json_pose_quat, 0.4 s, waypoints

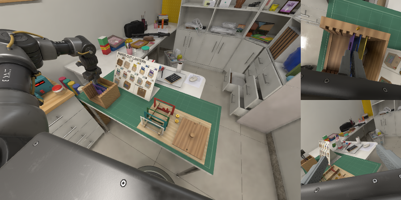R 414 -437 383, 83 56 -7, 54 -83 -15, 110. L 555 600 161, 8 32 -95, 98 -19 1, 6. Base. Head 18 49. Camera 125 25 644, 62 20 -76, 31 -95 0
{"right": {"position": [0.414, -0.437, 0.383], "rotation": [0.246, -0.714, -0.161, -0.636], "gripper": 0.110}, "left": {"position": [0.555, 0.600, 0.161], "rotation": [0.100, -0.759, -0.629, -0.132], "gripper": 0.006}, "base": [0.000, 0.000, 0.000], "head": [0.317, 0.861]}

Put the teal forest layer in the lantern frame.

{"right": {"position": [0.413, -0.438, 0.383]}, "left": {"position": [0.516, 0.445, 0.192], "rotation": [0.100, -0.760, -0.629, -0.127], "gripper": 0.008}, "head": [0.316, 0.861]}
